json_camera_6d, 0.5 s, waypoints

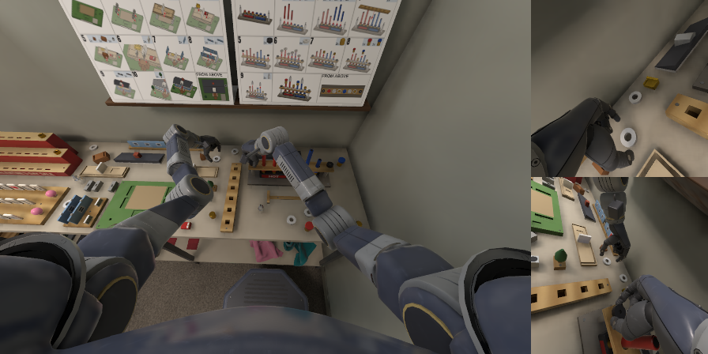R -60 -61 751, -1 56 83, -66 -62 41, 10, tips 13 29 124, 16 63 125, 7 45 63, -10 43 56, -22 41 51. L -248 -110 870, 9 59 80, -41 76 -51, 38, tips 15 -11 124, 15 -83 125, 6 -44 74, -10 -40 66, -21 -39 60. Base. Camera 700, 0 -56 -83
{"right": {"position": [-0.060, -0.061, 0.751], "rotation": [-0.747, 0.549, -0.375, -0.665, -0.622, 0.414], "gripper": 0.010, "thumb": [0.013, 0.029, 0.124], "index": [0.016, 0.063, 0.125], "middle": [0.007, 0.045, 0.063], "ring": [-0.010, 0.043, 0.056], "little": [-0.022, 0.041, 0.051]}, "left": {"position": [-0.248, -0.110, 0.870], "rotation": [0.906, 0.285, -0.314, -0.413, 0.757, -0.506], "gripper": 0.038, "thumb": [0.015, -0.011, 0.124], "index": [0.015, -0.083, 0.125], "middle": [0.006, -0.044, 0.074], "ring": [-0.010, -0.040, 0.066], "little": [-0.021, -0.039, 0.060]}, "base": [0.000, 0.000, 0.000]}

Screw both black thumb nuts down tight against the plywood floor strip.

{"right": {"position": [-0.057, -0.063, 0.752], "rotation": [-0.754, 0.545, -0.367, -0.657, -0.628, 0.417], "gripper": 0.019, "thumb": [0.012, 0.022, 0.124], "index": [0.016, 0.070, 0.125], "middle": [0.007, 0.044, 0.064], "ring": [-0.010, 0.042, 0.057], "little": [-0.021, 0.041, 0.051]}, "left": {"position": [-0.248, -0.110, 0.871], "rotation": [0.906, 0.285, -0.313, -0.413, 0.757, -0.507], "gripper": 0.038, "thumb": [0.015, -0.010, 0.124], "index": [0.015, -0.083, 0.125], "middle": [0.006, -0.044, 0.074], "ring": [-0.010, -0.041, 0.065], "little": [-0.021, -0.039, 0.060]}, "base": [0.000, 0.000, 0.000]}
